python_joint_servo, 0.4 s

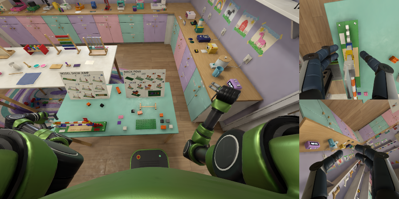R joints 31 4 135 160 92 103, 515 -471 1156, 83 -12 -54, 37 85 38, 29, tips 0 -24 146, 12 22 147, -12 22 146. L joints 66 36 55 38 -81 98, 398 760 911, 0 5 -100, 98 -21 -1, 53, tips 0 36 146, 12 -34 147, -12 -34 147. Torso joints 703. Base. Head -2 58. Camera 102 -1 1694, 53 -2 -85, -4 -100 0
right.servo_j([0.544, 0.065, 2.348, 2.798, 1.611, 1.802])
right.gripper.move(0.029)
right.move_thumb(0.000, -0.024, 0.146)
right.move_index(0.012, 0.022, 0.147)
right.move_middle(-0.012, 0.022, 0.146)
left.servo_j([1.143, 0.632, 0.964, 0.671, -1.415, 1.718])
left.gripper.move(0.053)
left.move_thumb(0.000, 0.036, 0.146)
left.move_index(0.012, -0.034, 0.147)
left.move_middle(-0.012, -0.034, 0.147)
torso.move(0.703)
base.move(0.000, 0.000, 0.000)
head.move(-0.043, 1.014)

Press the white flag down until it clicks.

right.gripper.move(0.028)
right.move_thumb(0.000, -0.024, 0.145)
right.move_middle(-0.012, 0.023, 0.146)
left.servo_j([1.144, 0.630, 0.980, 0.670, -1.426, 1.727])
left.gripper.move(0.060)
left.move_thumb(0.000, 0.039, 0.146)
left.move_index(0.012, -0.038, 0.147)
left.move_middle(-0.012, -0.038, 0.147)
head.move(-0.046, 1.014)
